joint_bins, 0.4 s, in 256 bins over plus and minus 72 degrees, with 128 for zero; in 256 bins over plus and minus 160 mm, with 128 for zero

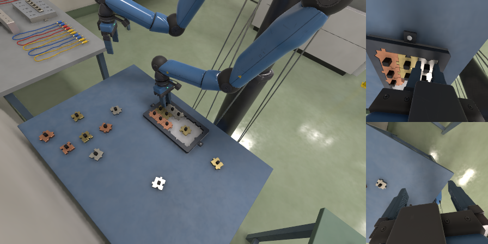R joints 20 19 95 0 -114 6, 512 -370 208, 0 0 -100, -44 -90 0, 94. L joints -51 13 71 -4 -98 -14, 331 -69 37, -10 22 -97, -91 -42 0, 28. Torso joints 842. Base. Camera 594 519 791, -32 -48 -81, -91 40 12

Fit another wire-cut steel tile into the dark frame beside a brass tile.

128 128 128 128 128 128 255 128 126 141 128 117 127 75 128 128 128 128
